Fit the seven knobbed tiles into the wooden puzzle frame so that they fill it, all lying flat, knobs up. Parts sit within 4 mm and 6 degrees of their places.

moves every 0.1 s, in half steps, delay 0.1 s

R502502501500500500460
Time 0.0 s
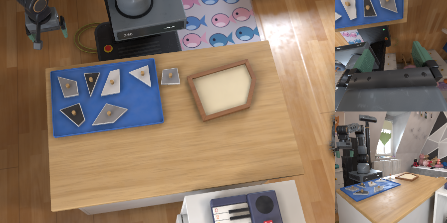C569 R408793432500600499402500480094e466727496

R505506496500498500460
R507514485500494500460
R511528471500490500500
R514542459500490500500
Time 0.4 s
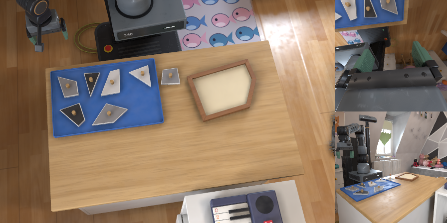C569 R408795430500600499403500477089e465727495

R517556447500490500460
R521564436500490500460
R524570428500490500462
R522574427499492502500
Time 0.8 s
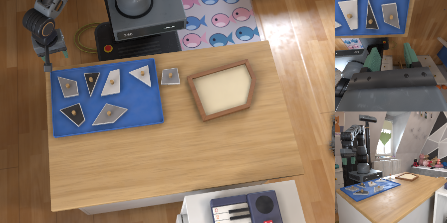C569 R412808417500600500405500469053e461730486

R523574425499492502500
R523574425500490500500
R522574427500490500500
R521574428497490501500
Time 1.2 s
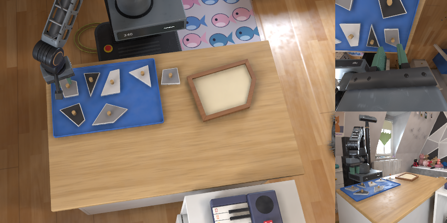C569 R416821402500600500407500464028e456737471

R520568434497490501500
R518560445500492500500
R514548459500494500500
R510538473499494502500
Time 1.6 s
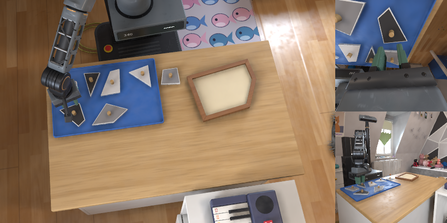C569 R420838387500600501410501457028e453747457

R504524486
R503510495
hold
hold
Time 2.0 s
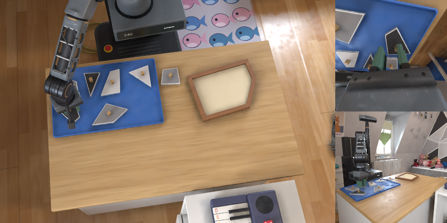C569 R421842384500600500411500455028e452751453

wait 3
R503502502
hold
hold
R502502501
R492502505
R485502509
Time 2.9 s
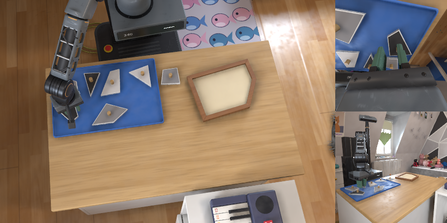C569 R421842384500600500411500455028e452750453

R475508513
R470518514
R479532511
R491540506
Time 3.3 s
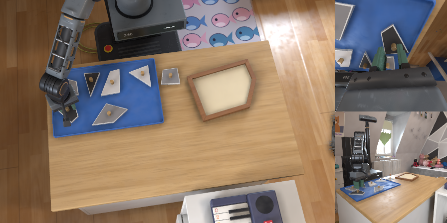C569 R415843386500600500411500455028e450751454

R501536503500500500500
R503524502
R503512502
hold
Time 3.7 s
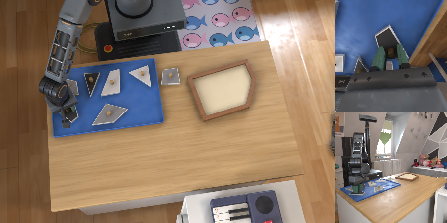C569 R414850387500600500411500455028e448754452

hold
R502502501500500500471
hold
hold
hold
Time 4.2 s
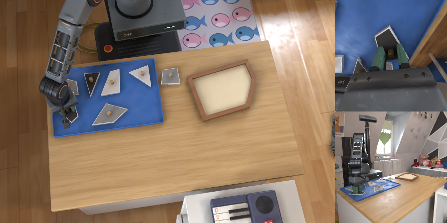C569 R414851387500600500411500455026e448754452

hold
hold
hold
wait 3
R503488499
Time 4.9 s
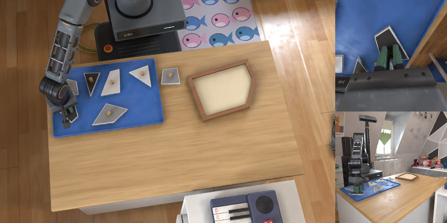C569 R414851387500600500411500455013e448754452

R504474500
R513456501500504500500
R528444504500508500500
R558446505500510500500
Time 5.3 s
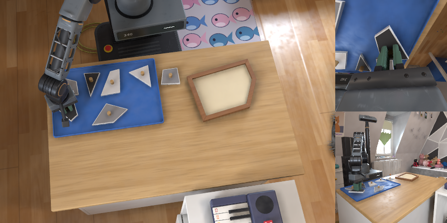C569 R415845387500600500410500456013e449751454

R587458507500510500500
R606476507500512500500
R611490508500512500500
R612500509501510498500
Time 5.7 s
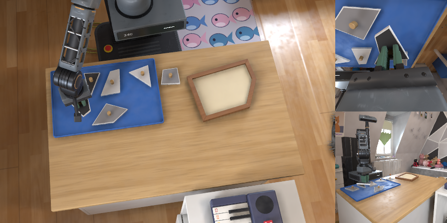C569 R432836388500600499407499463013e458743459

R612502509501510498500
R612502509500512500500
R612502509500512500500
R612502509500512500500
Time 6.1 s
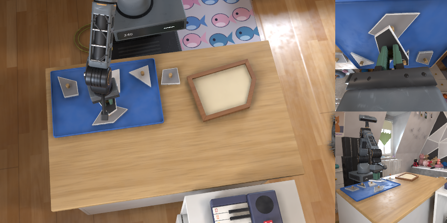C569 R456835390500600500404500471013e468740462

R612502506500512500500
R613504507501510498500
R613504507501510498500
R612502509500512500500
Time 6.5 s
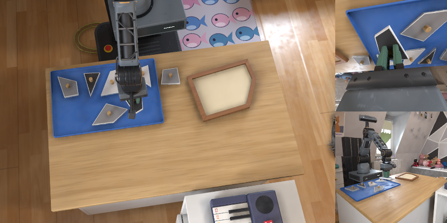C569 R480835392500600500402500480013e478739463

R612502509500512500500
R613502507501512498500
R612502506501510498500
R612504506500510500500
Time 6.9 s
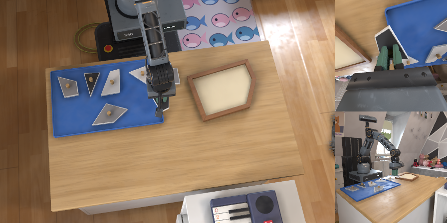C569 R505835393500600500401500489013e487740462

R613504507498512499500
R613506507498512499500
R609510507500512500500
R596522505500510500500
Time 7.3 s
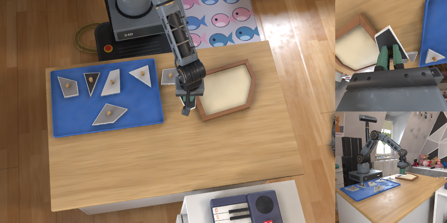C569 R529835395500600500400500497013e498744461

R575532504501510498500
R547536504499508497500
R522534499498504499500
R507524500500502500500
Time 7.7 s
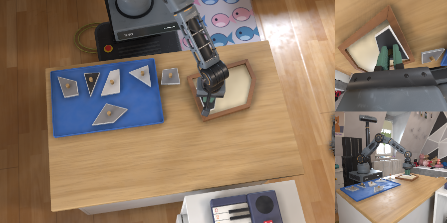C569 R546841396500600500400500505013e506751458

R503514499
hold
hold
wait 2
R503508499
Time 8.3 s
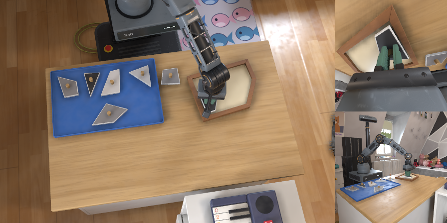C569 R546844396500600500400500506013e507752457

R504512500
R504512500
R502512501
R500514500
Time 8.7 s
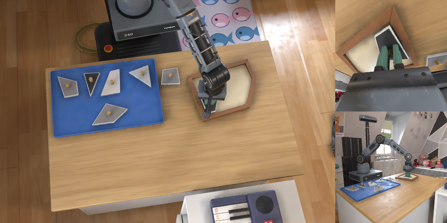C569 R547846396500600500400500506013e508753456

R501514498
R501512498
R499510497
R498508499
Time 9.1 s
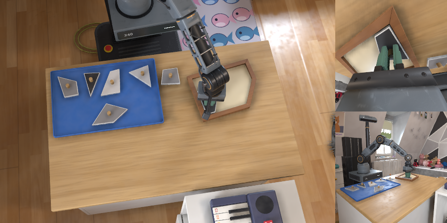C569 R547848396500600500400500506013e508754456

R498506499500500500516
hold
hold
hold
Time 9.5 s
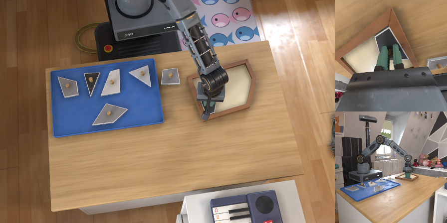C569 R546849396501600500400501506013e508754455

R503502499
hold
hold
hold
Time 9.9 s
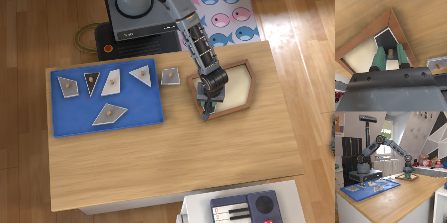C569 R546849396500600500400500506029e508754455

hold
hold
R503504499
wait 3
R502492501
R499478502
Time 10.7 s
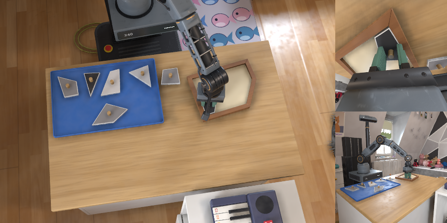C569 R546849396500600500400500506029e508755455

R489466510500490500500
R473462521500480500500
R452470539500474500500
R436482554500470500500
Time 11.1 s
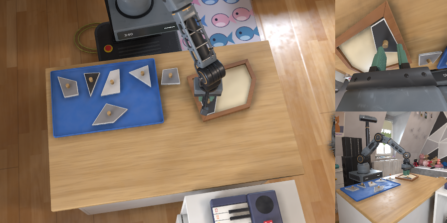C569 R542841399500600500400500496029e505749459

R426492562500470500500
R423498563500470500500
R424504561501470503500
R426508558501470503500
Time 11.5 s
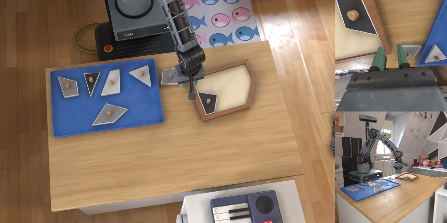C569 R525839412501600499404501473029e495738469

R437514552502468501500
R450520542502470501500
R469524528502480501500
R483524515500490500500
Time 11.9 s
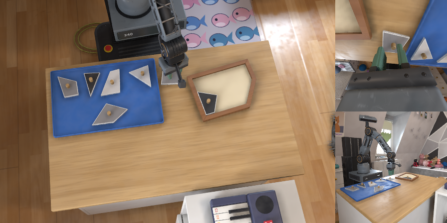C569 R513842422501600500411500454029e489733476

R494518506
R499508502
R502502501501500503500
hold
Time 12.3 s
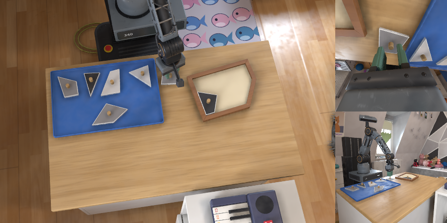C569 R510845424500600500413500450029e488733476

R503502499500500500500
hold
hold
R503516499
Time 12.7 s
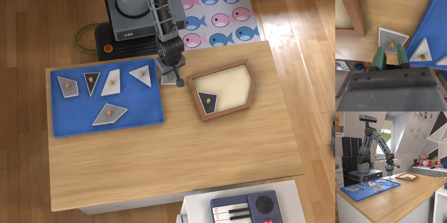C569 R510845424500600500413500450029e488733476

R504530498
R503534499
R502528501500500500471
R502518501
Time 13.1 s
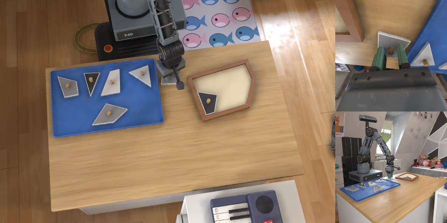C569 R510850423500600500413500450029e490735473

R503510499
hold
hold
hold
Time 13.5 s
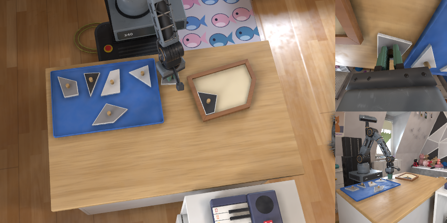C569 R510852423500600500413500450013e490736471

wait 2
R502490501
R504476500
R512458500500498500500
R526446500500496500500
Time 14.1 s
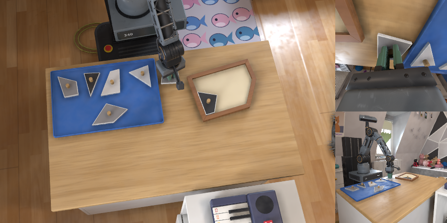C569 R511849423500600500413500450013e490735473

R556446502500494500500
R583456502500494500500
R602476502502494501500
R609492502500496500500
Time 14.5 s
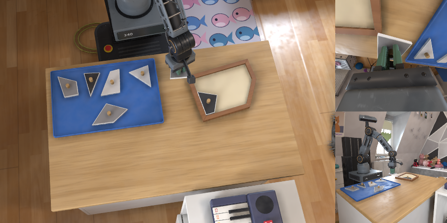C569 R522837424500600500415500447013e491732479

R609500502500496500500
R608502504500494500500
R609504502500494500500
R609506502501494498500
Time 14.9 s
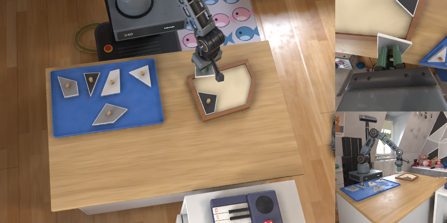C569 R545836425499600500418499443013e501737476

R609508502499494497500
R605514502498496499500
R591524502500496500500
R572534502501494498500
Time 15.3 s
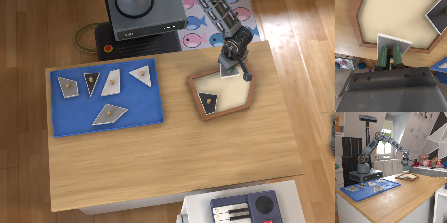C569 R568837425500600500420499440013e514745472

R542536500
R520534498
R506524499
R503514499
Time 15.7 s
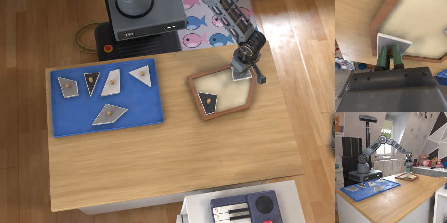C569 R578844426500600500421500438013e522753470

hold
hold
hold
R501506503
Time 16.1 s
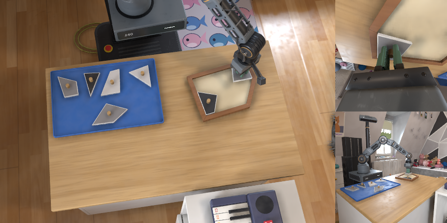C569 R578845425500600500421500438013e522753470

R500512504499498502500
R501516503
R502516501500500500500
R505514503
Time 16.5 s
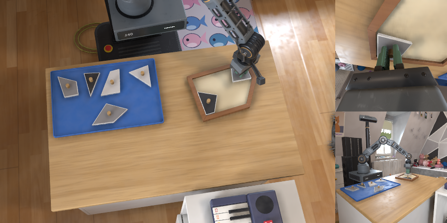C569 R578847426500600500422500437013e522754470

R507510504
R507506504
R505506503500500500516
hold
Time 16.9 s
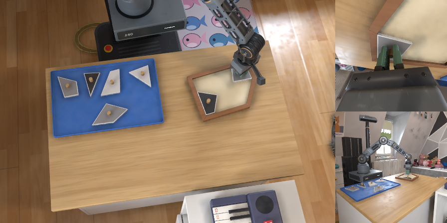C569 R579849427500600500422500438013e523754469

hold
hold
hold
hold
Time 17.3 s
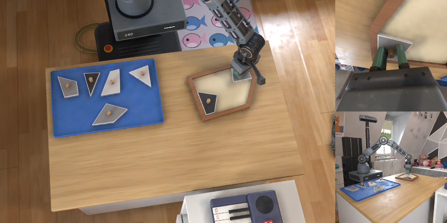C569 R579849427500600500422500438029e523755470

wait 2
R503492499
R500480500
R485468498500498500500
R465464495500494500500
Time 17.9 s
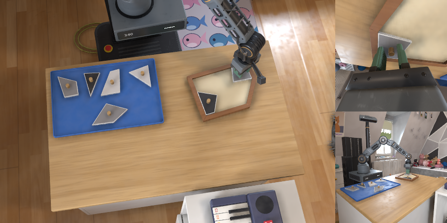C569 R579847427500600500422500438029e522753470

R438470494500492500500
R414482491500492500500
R400494490502492501500
R398500490501492503500
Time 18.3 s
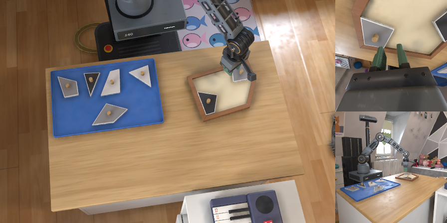C569 R565840426501600500425500434029e513745472

R398502490499490502500
R398502490500490500500
R398502490502492501500
R398502490501492503500
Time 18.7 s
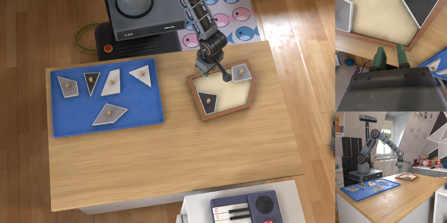C569 R542839423501600500430500429029e501738474

R398502490499492502500
R398502490500492500500
R396502489502490501500
R396502489501490503500
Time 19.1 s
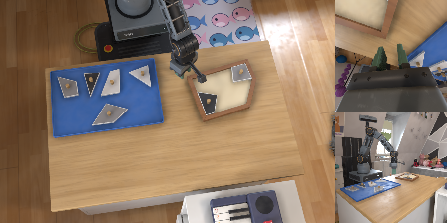C569 R519839421501600500434501424029e490733477

R398502490499492502500
R398502490499492502500
R396504489499492502500
R397502488499492502500
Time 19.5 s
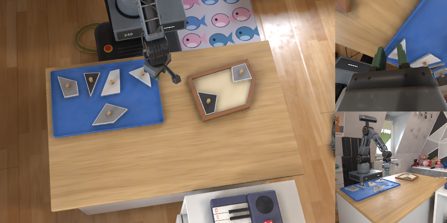C569 R496839419501600500440500420029e482731479

R397502488502490501500
R396502489502490501500
R397502488499492502500
R397502488499492502500
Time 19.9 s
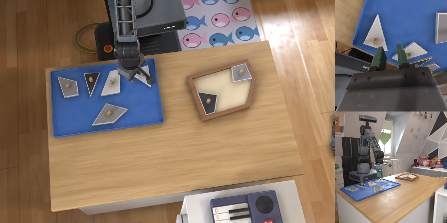C569 R472840417501600500446501416029e474731478

R395502487501492503500
R395502487501492503500
R394502488499490502500
R396502489499490502500
